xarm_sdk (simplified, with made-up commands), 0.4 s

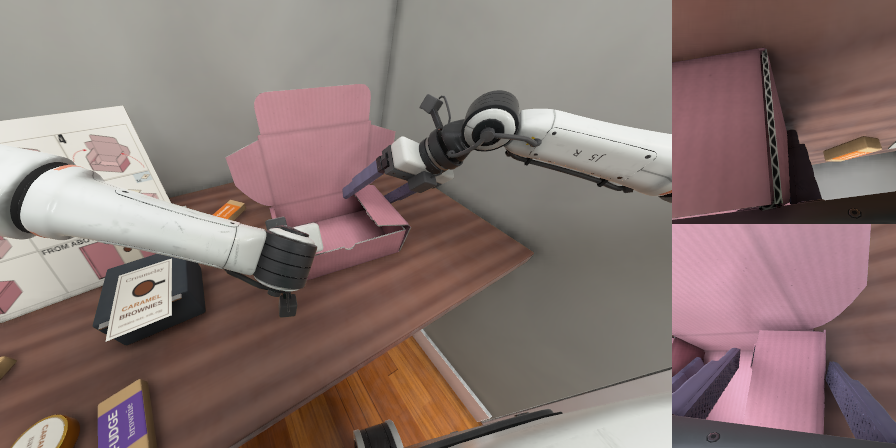R 539 -183 85, 49 43 -76, 11 -90 -43, 102. L 522 30 20, 78 11 -62, -13 99 1, 9. Base. Head -13 43. Camera 149 -18 387, 71 -16 -68, -22 -97 0
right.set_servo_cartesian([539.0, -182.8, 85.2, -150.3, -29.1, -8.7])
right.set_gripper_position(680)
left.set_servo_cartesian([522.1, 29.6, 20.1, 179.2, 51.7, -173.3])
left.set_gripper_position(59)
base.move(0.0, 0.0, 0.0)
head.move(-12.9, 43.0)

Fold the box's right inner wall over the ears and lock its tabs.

right.set_servo_cartesian([554.6, -190.5, 85.4, -138.2, -26.4, -15.0])
right.set_gripper_position(414)
left.set_servo_cartesian([523.1, 29.2, 10.7, 178.3, 55.1, -174.5])
left.set_gripper_position(0)
base.move(0.1, -0.1, 0.0)
